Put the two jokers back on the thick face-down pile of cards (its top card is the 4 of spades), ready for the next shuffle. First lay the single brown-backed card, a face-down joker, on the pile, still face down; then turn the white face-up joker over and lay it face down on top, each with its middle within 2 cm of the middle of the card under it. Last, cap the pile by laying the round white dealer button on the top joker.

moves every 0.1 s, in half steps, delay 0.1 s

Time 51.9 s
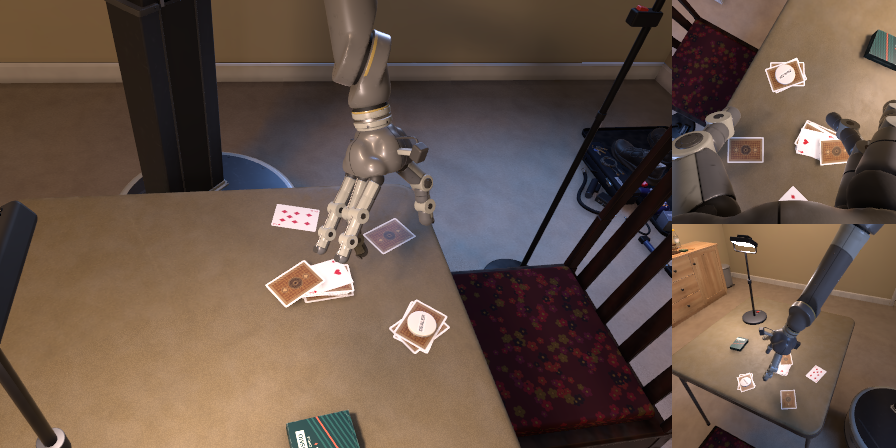C545 R536657407529587459418500442119t500427676i530624657m500570678r470624657e483514478

hold
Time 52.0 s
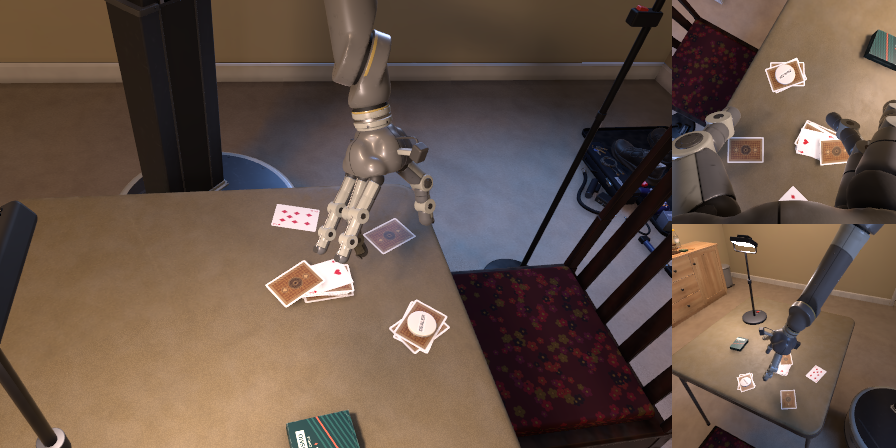C545 R536657407529587459418500442119t500427676i530624657m500570678r470624657e483514478

done
